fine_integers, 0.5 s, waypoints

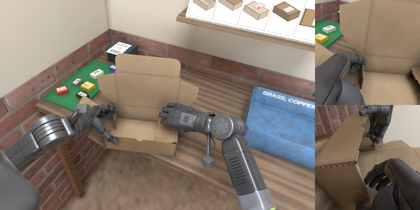R 632 -51 63, 60 33 -72, -25 94 22, 40, tips 15 19 124, 21 73 125, 4 74 126, -13 75 122, -28 77 109. L 539 123 62, 40 -60 -69, -86 -51 -5, 96, tips 15 16 120, 25 -111 121, 3 -113 121, -12 -110 119, -28 -107 100. Base. Camera 124 -168 614, 69 24 -68, 37 -93 4
63236,-5099,6335,-2140,24086,3898,3958,1528,1918,12386,2092,7327,12547,409,7425,12581,-1255,7459,12203,-2755,7669,10912,53904,12266,6227,22569,-13094,9992,9600,1480,1648,12039,2473,-11084,12101,312,-11328,12142,-1228,-10996,11949,-2777,-10709,10000,0,0,0

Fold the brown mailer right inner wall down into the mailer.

63420,-4803,4501,-2935,23971,1825,4011,1540,1907,12388,2091,7427,12548,409,7421,12585,-1257,7443,12199,-2749,7656,10912,53979,12270,5880,22553,-12999,9827,9600,1467,1478,12182,2133,-11073,12097,415,-11213,12259,-1227,-10618,12165,-2795,-10417,10206,-1,-9,-1
